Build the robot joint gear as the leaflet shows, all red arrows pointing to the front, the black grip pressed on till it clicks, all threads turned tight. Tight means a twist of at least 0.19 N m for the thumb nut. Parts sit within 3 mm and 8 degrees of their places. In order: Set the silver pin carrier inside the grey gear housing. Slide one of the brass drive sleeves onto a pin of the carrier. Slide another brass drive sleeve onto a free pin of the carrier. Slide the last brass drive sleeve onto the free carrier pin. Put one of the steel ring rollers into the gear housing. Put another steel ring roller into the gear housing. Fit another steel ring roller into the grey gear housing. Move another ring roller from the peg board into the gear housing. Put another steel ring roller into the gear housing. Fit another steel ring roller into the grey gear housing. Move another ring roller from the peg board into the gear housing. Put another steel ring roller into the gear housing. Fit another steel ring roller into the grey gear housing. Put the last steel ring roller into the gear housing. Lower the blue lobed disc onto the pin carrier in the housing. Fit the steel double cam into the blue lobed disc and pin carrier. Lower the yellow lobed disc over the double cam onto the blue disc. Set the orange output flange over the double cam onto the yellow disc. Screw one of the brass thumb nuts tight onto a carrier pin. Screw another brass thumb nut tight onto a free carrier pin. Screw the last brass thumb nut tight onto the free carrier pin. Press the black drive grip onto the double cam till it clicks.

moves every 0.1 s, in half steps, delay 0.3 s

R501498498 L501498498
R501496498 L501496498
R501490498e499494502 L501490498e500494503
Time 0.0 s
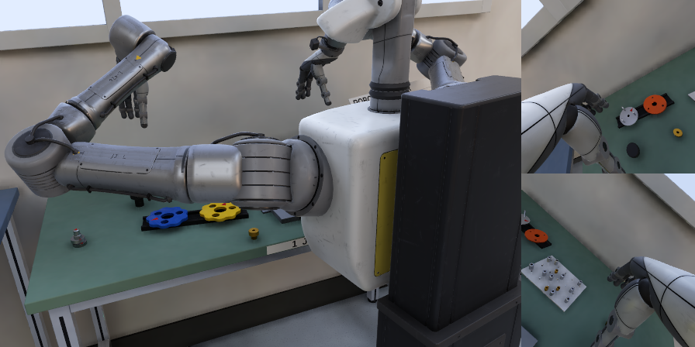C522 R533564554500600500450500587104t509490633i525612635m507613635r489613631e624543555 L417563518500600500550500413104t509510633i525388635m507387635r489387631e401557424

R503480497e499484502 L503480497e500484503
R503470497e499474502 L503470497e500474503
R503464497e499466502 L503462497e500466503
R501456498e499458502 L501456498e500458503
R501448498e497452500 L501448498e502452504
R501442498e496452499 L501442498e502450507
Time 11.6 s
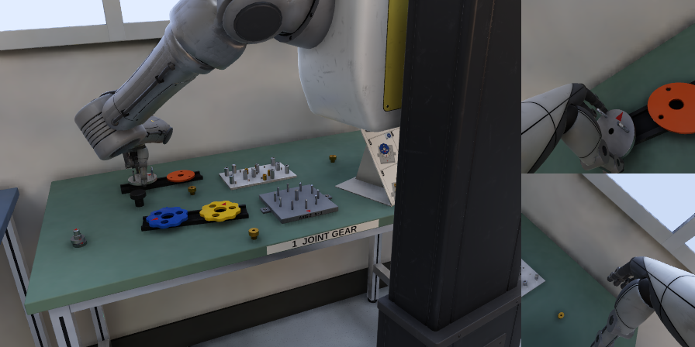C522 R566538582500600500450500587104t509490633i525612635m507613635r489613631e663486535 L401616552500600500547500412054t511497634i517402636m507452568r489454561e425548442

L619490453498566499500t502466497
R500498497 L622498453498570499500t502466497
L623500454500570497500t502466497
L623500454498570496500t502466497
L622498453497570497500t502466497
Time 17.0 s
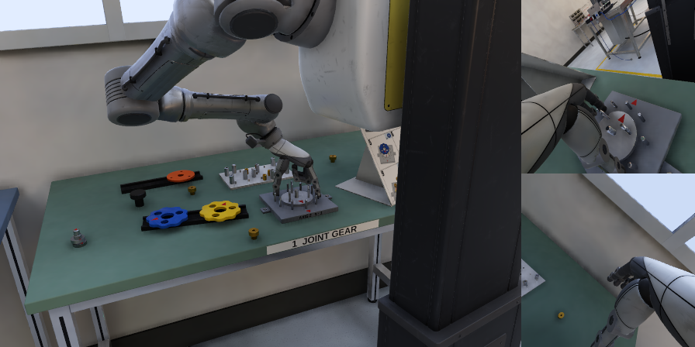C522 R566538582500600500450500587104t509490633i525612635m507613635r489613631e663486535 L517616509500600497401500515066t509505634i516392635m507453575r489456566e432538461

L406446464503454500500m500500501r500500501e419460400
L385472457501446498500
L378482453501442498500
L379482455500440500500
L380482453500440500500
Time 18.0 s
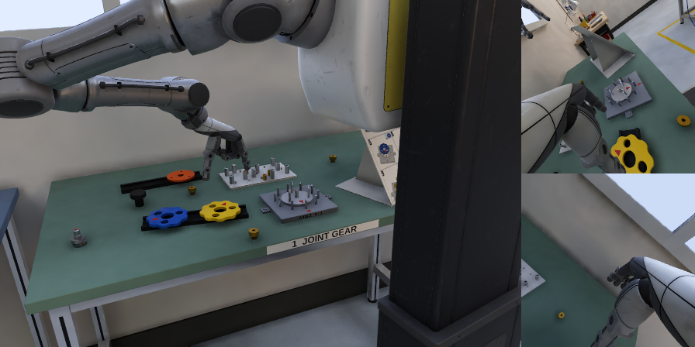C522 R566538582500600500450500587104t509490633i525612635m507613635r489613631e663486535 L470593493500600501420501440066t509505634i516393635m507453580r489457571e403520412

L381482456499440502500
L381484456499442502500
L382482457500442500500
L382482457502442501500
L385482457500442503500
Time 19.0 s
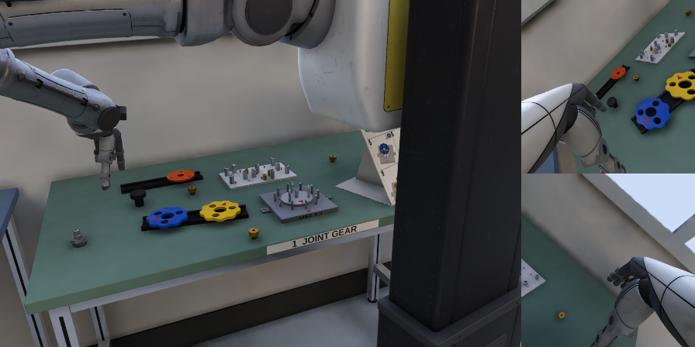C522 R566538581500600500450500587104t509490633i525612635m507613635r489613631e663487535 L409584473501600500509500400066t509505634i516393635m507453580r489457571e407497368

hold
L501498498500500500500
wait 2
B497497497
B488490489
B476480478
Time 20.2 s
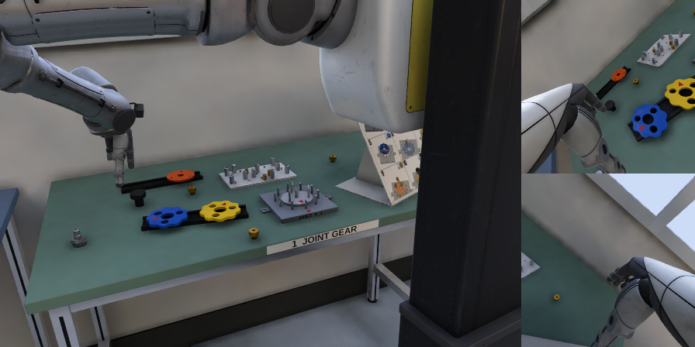C522 R590538576501600500456501590104t509490633i525612635m507613635r489613631e681486524 L421584477501600500510500401066t509505634i516393635m507453580r489457571e416495370

B484487485
hold
hold
hold
hold
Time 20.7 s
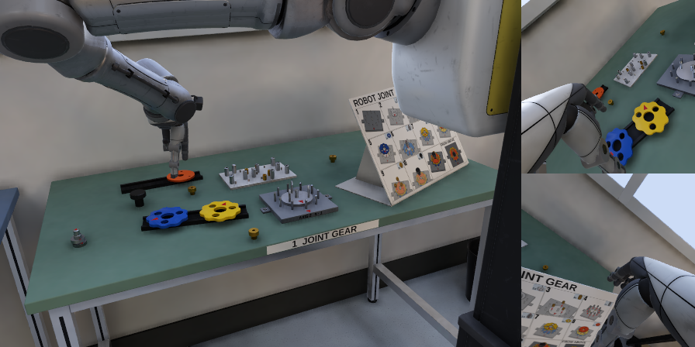C522 R625538564499600500465500594104t509490633i525612635m507613635r489613631e711487504 L448582481499600500501500400066t509505634i516393635m507453580r489457571e433496377

hold
hold
hold
hold
hold
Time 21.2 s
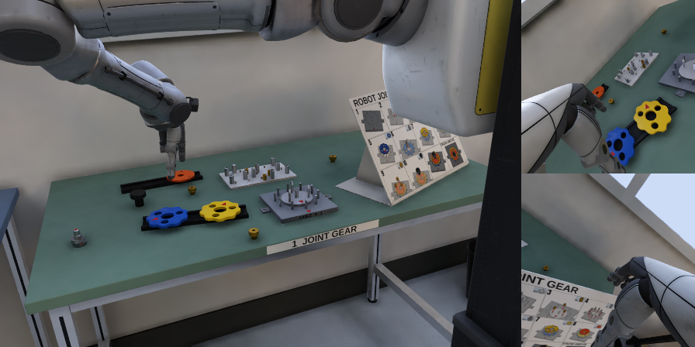C522 R623538564500600500465500594104t509490633i525612635m507613635r489613631e711487503 L446583482500600500501500400066t509505634i516393635m507453580r489457571e432496377

hold
hold
Li502499500m500500505
Lt500502500i505498500m499496523
Lt499504500i507496500m498474545
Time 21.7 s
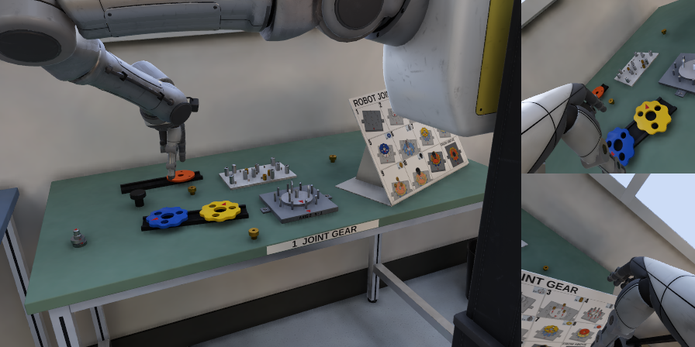C522 R623538565500600500465500594104t509490633i525612635m507613635r489613631e711487503 L446583482500600500501500400066t509505634i516393635m507453580r489457571e432496377

Lt499504499i507496499m500449545
Lm501441528
Lm502463509
Li501496499m501481501
hold
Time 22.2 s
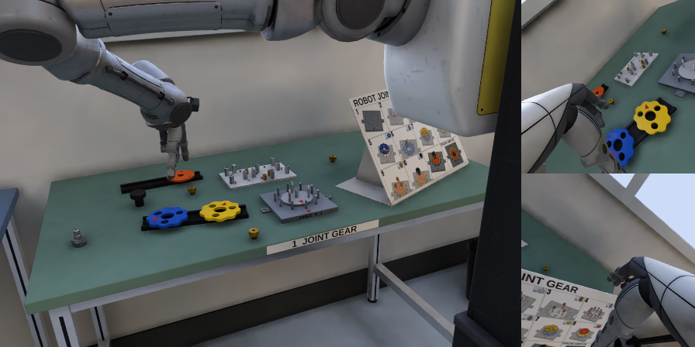C522 R623538565500600500465500594104t509490633i525612635m507613635r489613631e711487503 L446583482500600500501500400089t509509633i524391636m505417631r489457571e432496377

hold
L515504518500506500500t501496501i501500500m500503500
L530512543500512500500t501492501i500505501m500507501
L547520567500518500500t502489500i500508500m500510500
L557524584500522500500t502489500i500510500m500511500
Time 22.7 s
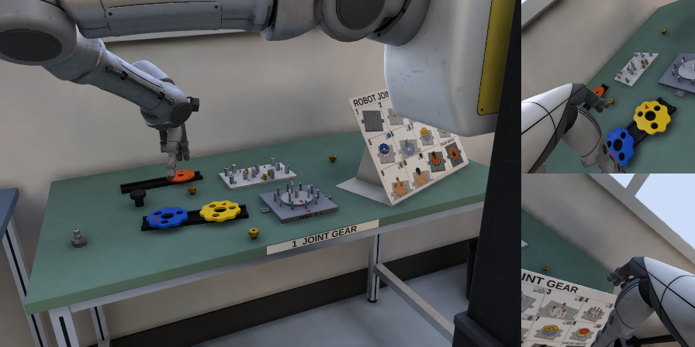C522 R623538564500600500465500594104t509490633i525612635m507613635r489613631e711487503 L446583482500600500501500400104t509510633i525388635m507388635r489457571e432496377

L564524593500524500500t502490500i500509499m500511500
L566524594502524501500t502490500i500510500m500511500
L567524592502524501500t502490500i500510500m500511500
L567526592502524501500t502489500i500510500m500511500
L567526592502524501500t502489500i500510500m500511500
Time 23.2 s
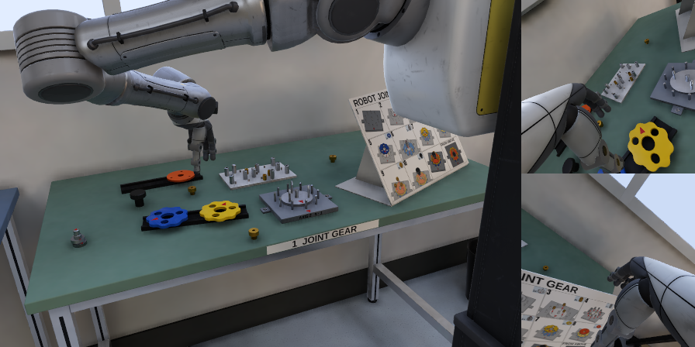C522 R623538565500600500465500594104t509490633i525612635m507613635r489613631e711487503 L460589502500600499483499402075t511494634i525402635m507404635r489457571e431512394

L566526594500524500500t502490500i500511500m500511500
L564524593500526500500t501491500i500511500m500510500
L564524593503526499500t501492501i500511500m500510500
L564524593503524499500t501492501i500511500m500505500
L565526591502524501500t500498500i500505500m500505500
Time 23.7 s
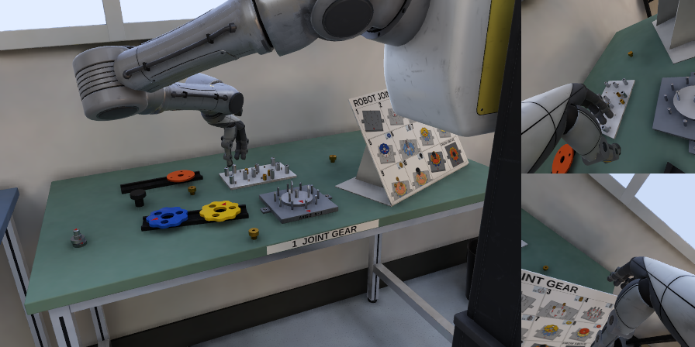C522 R623538565500600500465500594104t509490633i525612635m507613635r489613631e711487503 L478597527500600499461499408041t514477634i525419636m507421635r489457571e437525421

L562528589502524501500t501497500i500504500m500503500e563508611
L557530582502522501500t500496499i500502499m500502499
L540534558502514501500t501486496i499507498m500505497r500499498
L522536529503508499500t500499500i500501500m500501500r501500500
L508524507t500495499i500502500m500503500r500500499
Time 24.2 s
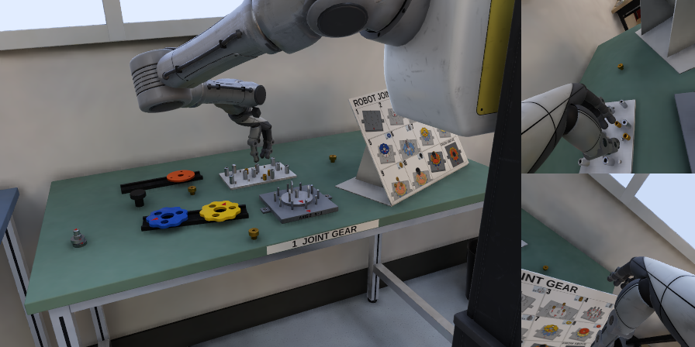C522 R624538565500600500465500594104t509490633i525612635m507613635r489613631e711486503 L494605552500600499441499419023t515470634i525430636m507431635r489457571e450530450

L499508497t499506502i501497501m500498502r500500501
hold
Lr500500501
L499500497t500499500i500501500m500502500
L498512499t501495500i500505500m500505500
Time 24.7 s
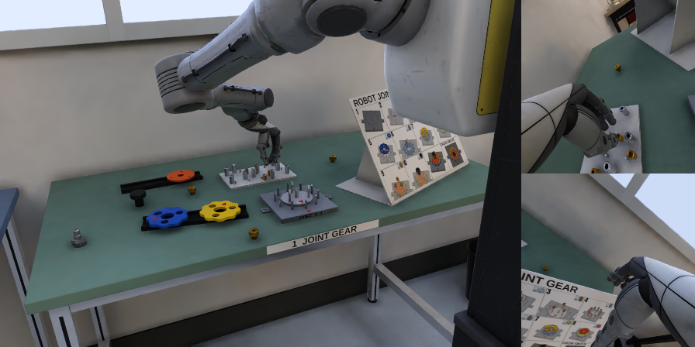C522 R623538564500600500465500594104t509490633i525612635m507613635r489613631e711486503 L499611558500600500436500423016t516465634i526433635m507433635r489456571e459533459

L497524498m500505500
L496534495t501496500i500505500m500505500
L498536496t501496500i500505500m500506500
L499526497t501496500i500505500m500506500
L499512497t501496500i500505500m500506500
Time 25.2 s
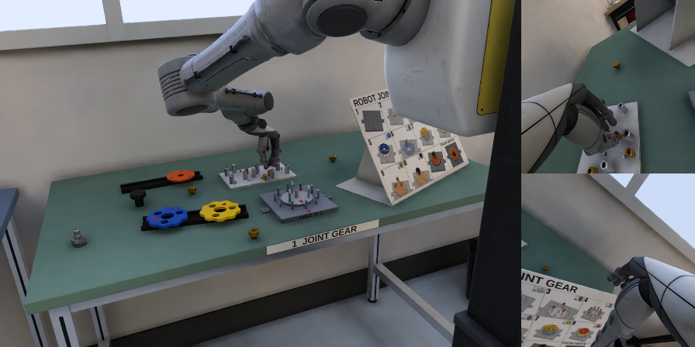C522 R624538565500600500465500594104t509490633i525612635m507613635r489613631e711486503 L499615559500600500436500423010t516463634i526436635m507436636r489456571e460535460

Lt500497499i499502499m500501499
L500502496499500502500t501492497i498504498m500502498r500500498
L500500496t501486495i498506497m500504497r500500497
L499492497t501487495r500500497
L499468497t501487495i498508497m500505497r500500497
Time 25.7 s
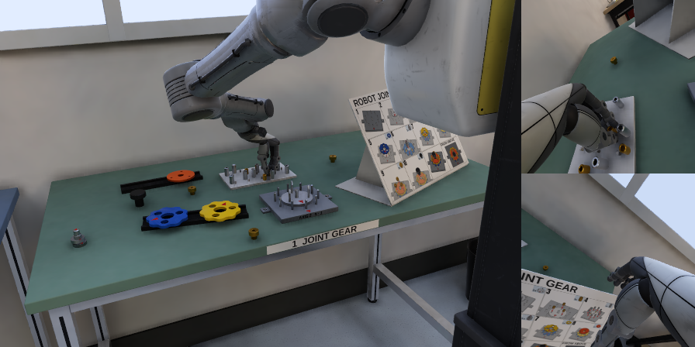C522 R624538565500600500465500594104t509490633i525612635m507613635r489613631e711486503 L499620559500600500436500423003t517460635i526440636m507442636r489456571e462538460

L502442489t501488496r500500497
L514432455t501488496i498509497m499505498r500500497
L527442418t501488496r500499497
L537466389t501488496r500499497
L541488378501500498500t500488496m500504498r500499497e458512418
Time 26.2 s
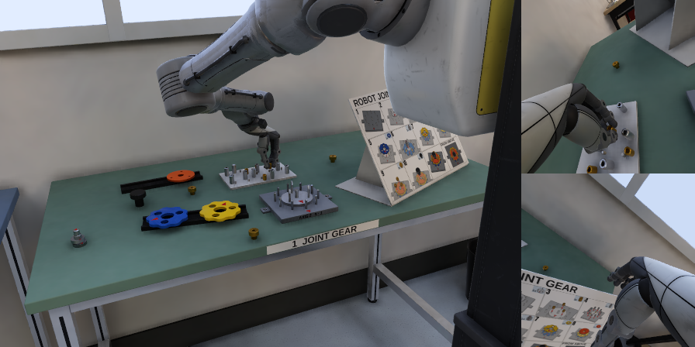C522 R624538565500600500465500594104t509490633i525612635m507613635r489613631e711486503 L499612557499600500437500423001t517458634i526439636m507443634r489456566e460535459

L544500373503500495500t500488496r500499497
L541502378507500492500t500488496
L533502399507500492500t500488496m500503499r500499498
L524502426504500493500t500488496r500499499
L512504459t500488496
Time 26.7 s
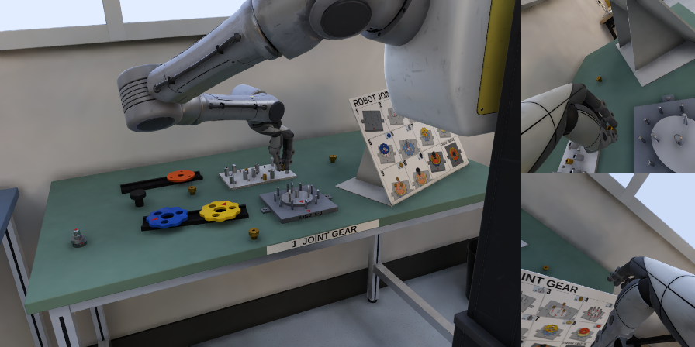C522 R624538565500600500465500594104t509490633i525612635m507613635r489613631e711486503 L509606529501600503437502423001t517458634i526439636m506444634r489455561e447536438

Lt500488496
Lt500488496
Lt500488496
L502498497t500488496
Lt500488496
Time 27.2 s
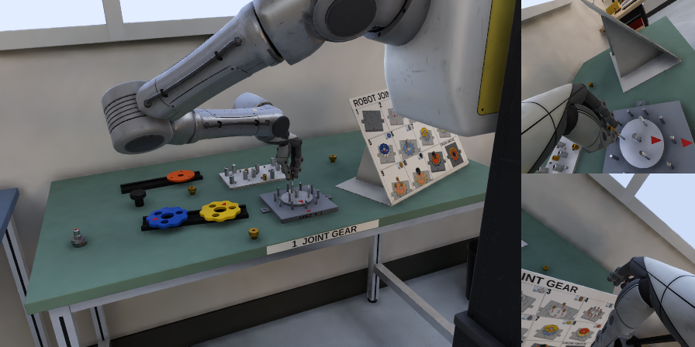C522 R624538565500600500465500594104t509490633i525612635m507613635r489613631e711487503 L513606516504600505437507423001t517458634i526439636m506443635r489454560e444541424

L500502496t500489496i498510496
L499510497501502498500t499489496
L499520497t499489496
L499524497t499488496i498509497
L499528497t499488496
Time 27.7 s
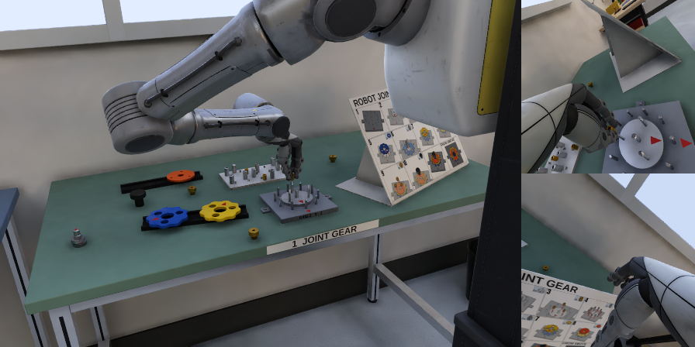C522 R624538565500600500465500594104t509490633i525612635m507613635r489613631e711486503 L513607516504600505437507423001t517458634i526440635m506443635r489454560e444541424

L499528497502500501500t499488496
L500520496t499488496
L500510496t499488496
Lt499488496
Lt499488496
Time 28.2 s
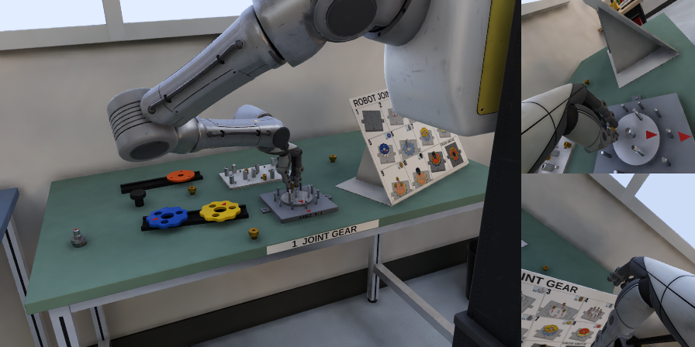C522 R624538565500600500465500594104t509490633i525612635m507613635r489613631e711487503 L513614516505600506436507423000t517458634i527440636m506443635r489454560e446544424

Lt499488496
Lt499488496
Lt499488496
L502498497t499488496
Lt499488496
Lt499489496
Lt499489496i497509496
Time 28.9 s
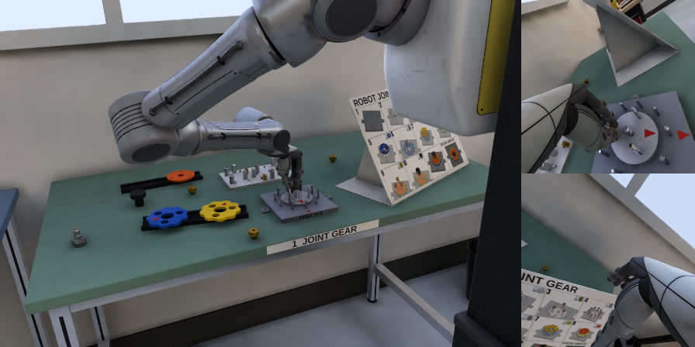C522 R624538565500600500465500594104t509490633i525612635m507613635r489613631e711487503 L513615516505600506436508423000t517458634i527440636m506443635r489454560e446545423

Lt499489496
L499500497t499491497i498507497m500502499
L499502497t500497499i500502499m500501499
L498506496t500501500i501500500m500499500
L498508496
L498506496t500501500i500499500m500499500
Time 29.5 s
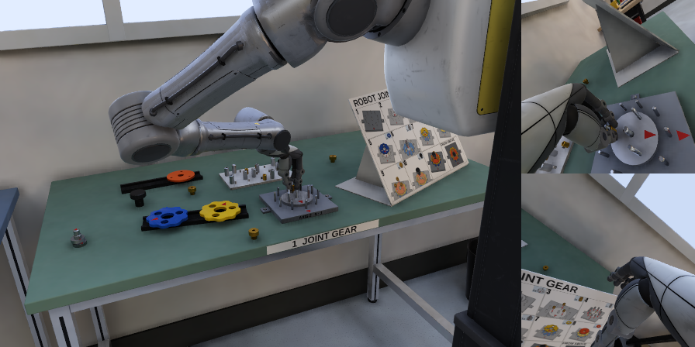C522 R624538565500600500465500594104t509490633i525612635m507613635r489613631e711486503 L513615516505600506436508423001t517458634i526440635m506443635r489454560e447545423

Lt500501500m500499500
L499498497t500503500i499497500m500497500
L499496497t499507500i499494500m500491500r500501503
L498488499t499507500i499492499m500489499r500502506
L496466502500498500500i499496500r500503507
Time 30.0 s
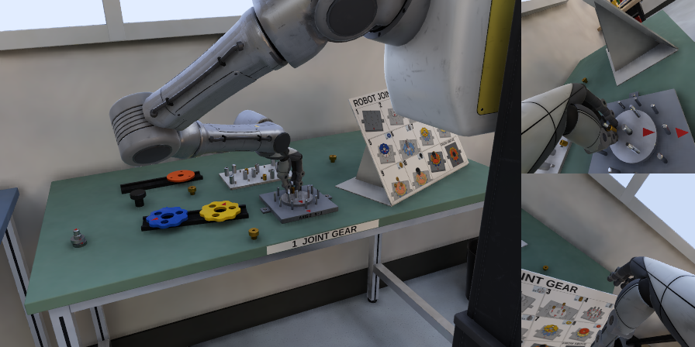C522 R624538565500600500465500594104t509490633i525612635m507613635r489613631e711486503 L513616515505600506436507423005t517460634i527437636m506440635r489454560e447546423

L491448511497494501500m500498500r500502507
L472452544494478503500
L448468581492462507500i500501500r500500503
L435484601493452505500
L430492605495450504500
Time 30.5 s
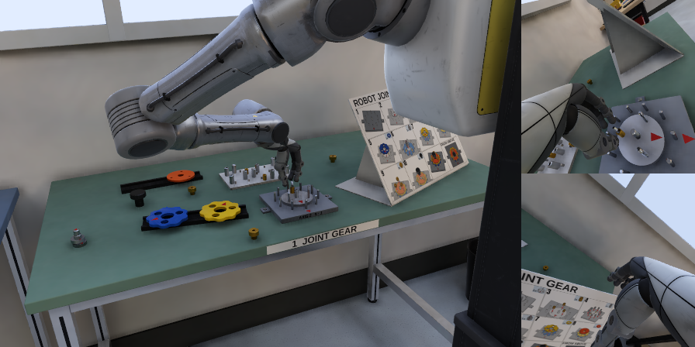C522 R624538565500600500465500594104t509490633i525612635m507613635r489613631e711487503 L511609517504600505439506421020t516467634i526431636m506430635r489457569e445543424

L428498604499448502500r500500501e537516561
L426498603502448501500
L427500601502450501500
L431504594501452503500
L451520569501464503500
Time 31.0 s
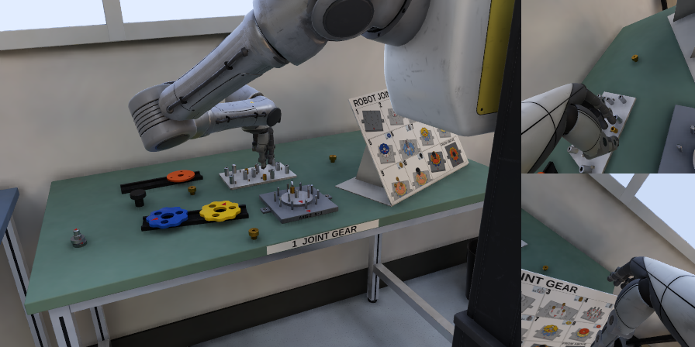C522 R624538565500600500465500594104t509490633i525612635m507613635r489613631e711487503 L494606544501600500478500402020t516467634i526431636m506431635r489457571e452545437

L470530540502478501500
L486522515503490502500
L495508501
hold
hold
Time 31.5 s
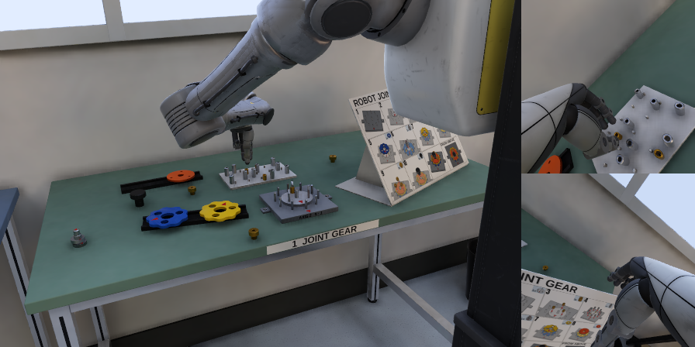C522 R624538565500600500465500594104t509490633i525612635m507613635r489613631e711486503 L482611563501600499509499400020t516467634i526431636m506431635r489457571e463548451

L498514499i500502500m500501501
L497528501t500497501i500506500m500504501
L498536499m500505500
L498534499t501496500i500506499m500506499
L499524497t501494500i500506500m500506500
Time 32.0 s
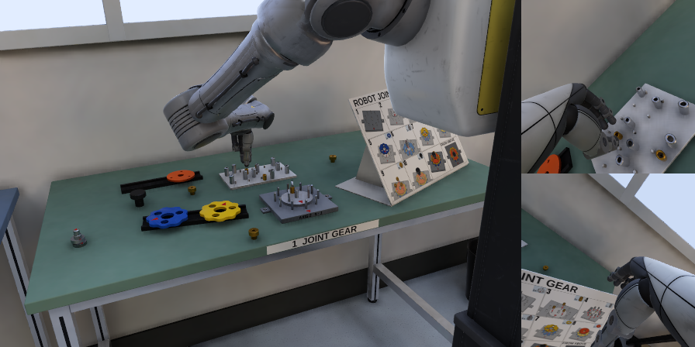C522 R624538565500600500465500594104t509490633i525612635m507613635r489613631e711486503 L481613563500600500510500400019t516467634i526432636m506431636r489457571e464549452

L499512497t501494500i500505500m500505500
L499504497t501495500i500505500m500505500
L499502497t500498499i499501499m500501499
Lt501493498i499503499m500503498r500500499
L498494496t501488496i498505498m500505497r500500497
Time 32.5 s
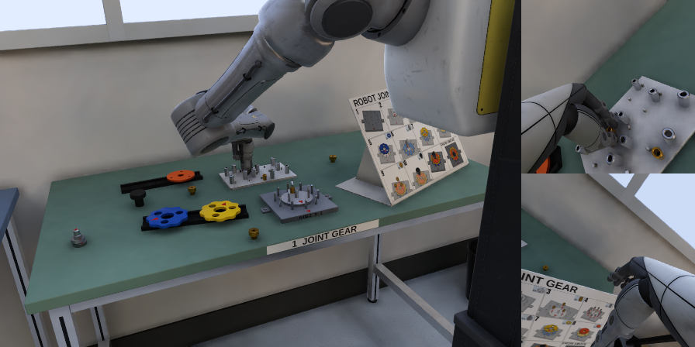C522 R624538565500600500465500594104t509490633i525612635m507613635r489613631e711486503 L481620564500600500510500400004t517461635i526441636m506439636r489457571e467552452

L499468495t501485495i498506498m500507497
L503442490t501486495r500500497e476476498
L526434464500506500500t501487495i499507497m500508496r500500497e464478479
L550442434500514500500t501487495r500500497e460488458
L568464410500518500500t501487496r500500497e465504445
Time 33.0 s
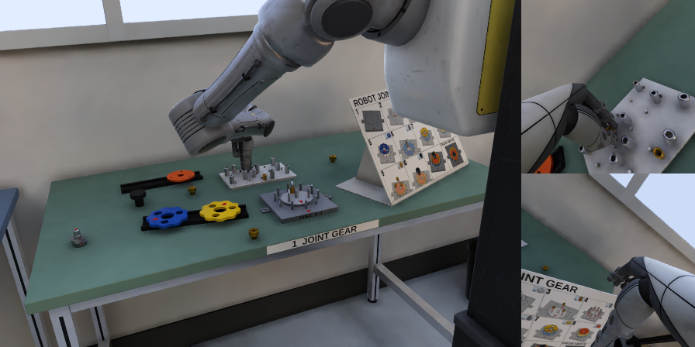C522 R624538565500600500465500594104t509490633i525612635m507613635r489613631e711486503 L481616563500600500510500400001t517459634i525442635m507440635r489457569e467552452

L574486400498520499500t501487496i498506498m499508497r500499497e474512441
L577500395498520499500t501487496r500499497e481516441
L579502396498520499500t501486495r500499497
L582502395498522499500t501487495r500499498
L580502394499522497500t500487495r500499498
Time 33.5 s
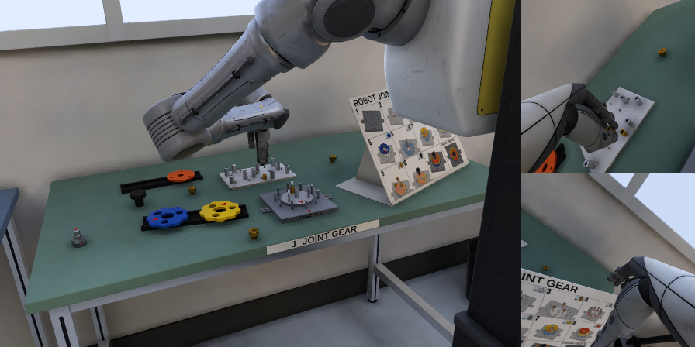C522 R624538564500600500465500594104t509490633i525612635m507613635r489613631e711486503 L496606544499600501496501400001t517459634i526443635m507440635r489456564e457550440

L579500396504522498500t500487495r500498499
L575500398508520498500t500487495
L561500415508516498500t500487495e502520448
L542502439506512497500t500487496
L524504467t500487496
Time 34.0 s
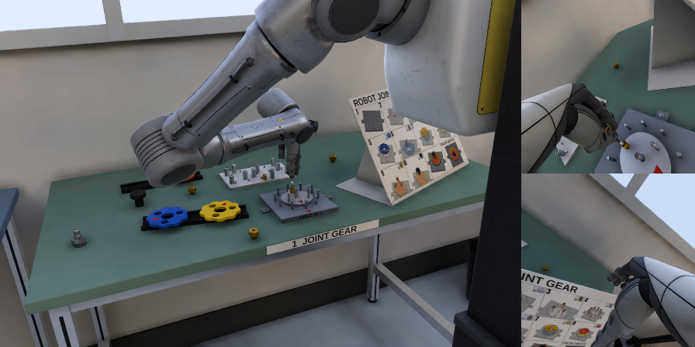C522 R624538565500600500465500594104t509490633i525612635m507613635r489613631e711486503 L518606515500600505476505403001t517459634i526443635m506440636r489454561e455558420

Lt500487496
Lt500487495
Lt500487495
Lt500487495
L500500496498502499500t500487496
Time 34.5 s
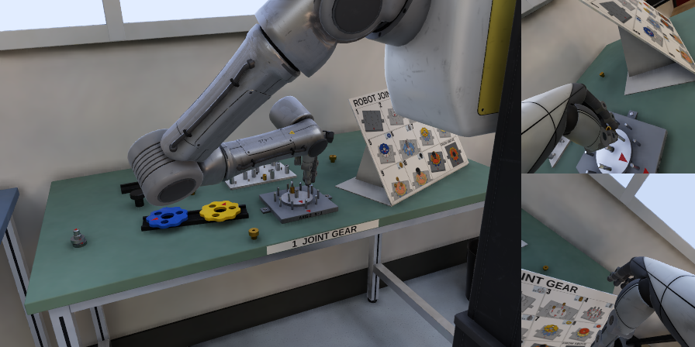C522 R624538565500600500465500594104t509490633i525612635m507613635r489613631e711487503 L524607507501600508472508404001t517459634i526443635m506440636r489454561e456560414

L500504493t500487496
L499512495t499487496
L499520497t499487496
L499522497t499487495
L499522497t499487495i499506498
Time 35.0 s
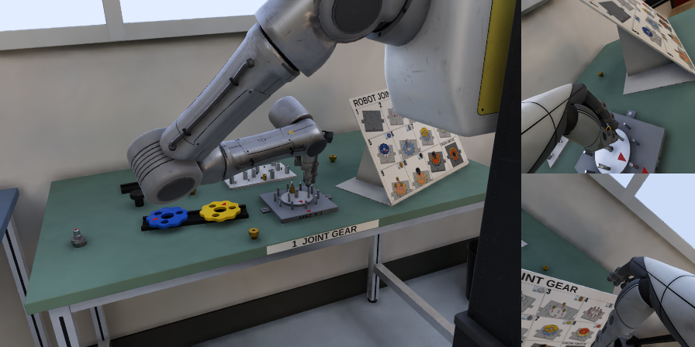C522 R624538565500600500465500594104t509490633i525612635m507613635r489613631e711487503 L524607506502600507471507405001t517459634i526443635m506440636r489454561e455560414

L499522497t499487495m500508496
L499522497t499487496
L499514497t499487496
Lt499487496i498505498
Lt499487495
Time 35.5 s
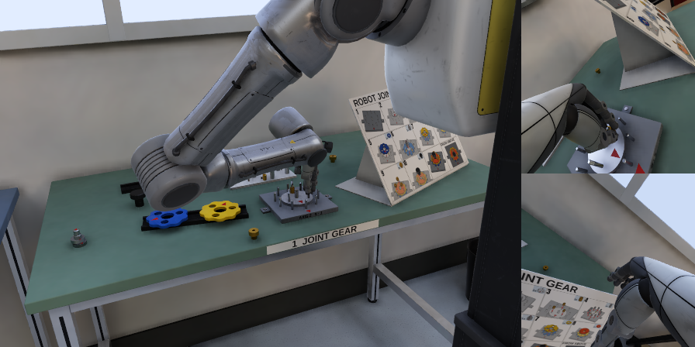C522 R624538565500600500465500594104t509490633i525612635m507613635r489613631e711487503 L524613506502600506471507405001t517459634i526443635m507440636r489454561e457562413

Lt499487495
Lt499490496i499504498m499506497
L500502500t500497499i500502499m500502499
L500506500t500500501i500499500m500499500
L500506500t500501500
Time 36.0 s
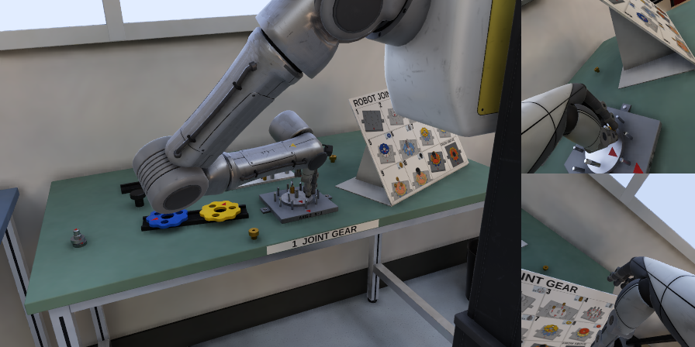C522 R624538565500600500465500594104t509490633i525612635m507613635r489613631e711487503 L524615506502600507471507405001t517459634i526443635m507440635r489454561e458563412

L500506500i500499500m500499500
Lt500501500i500499500m500499500
L499498497t500503500i500497500m500497500
L499496497t499507500i500491500m500493500r500501503
L499490497t499508500i500489500m500492500r500502506
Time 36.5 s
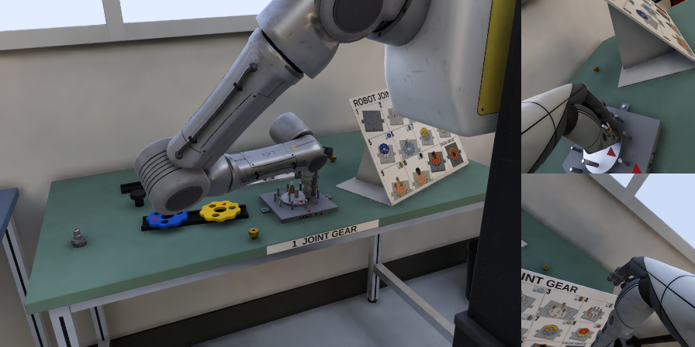C522 R624538565500600500465500594104t509490633i525612635m507613635r489613631e711487503 L524616507502600507471507405005t517461634i526441635m507439636r489454561e458563412

L498468499t499504500i500493500m500495500r500503507
L493448505500494500500m500499500r500502506
L475446532495474501500t500499500r500501504
L454456563490454501500r500500503e515498566
L442476589490438501500e531508578
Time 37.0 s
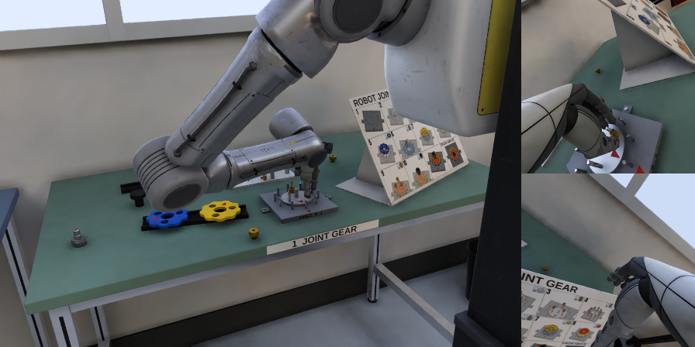C522 R624538565500600500465500594104t509490633i525612635m507613635r489613631e711487503 L524612507502600507471507405021t515468634i526431635m507431636r489456567e458562413

L434492598493430500500
L430500600497428501500
L431504599499428502500
L433506595501430503500e562508585
L437510588501434503500e560498584
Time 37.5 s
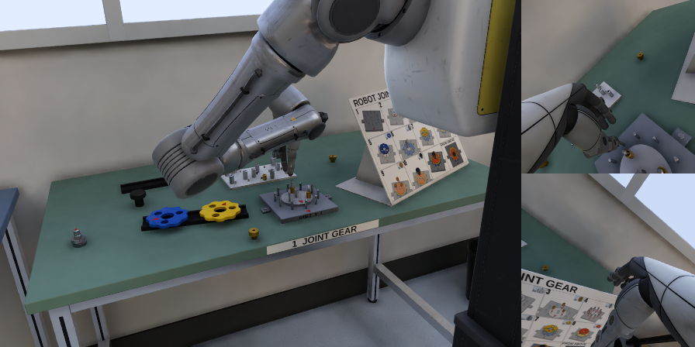C522 R624538565500600500465500594104t509490633i525612635m507613635r489613631e711487503 L511605527501600500519499402020t516468634i526431635m507431636r489457571e463563427

L453520565502452504500e550498561
L473530535503472502500e535502534
L487524514503488502500
L495508501
hold
